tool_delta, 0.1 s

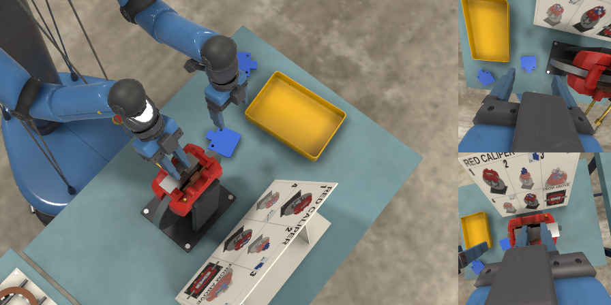R -57 1378 496, 45 82 -37, -63 0 -77, 25. L 60 1441 667, 15 98 -14, -64 -2 -77, 77. Base. Camera 1716, 4 93 36, 100 -4 0

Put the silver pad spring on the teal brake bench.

R500548485500499501475 L507543470499517500467 B500500500
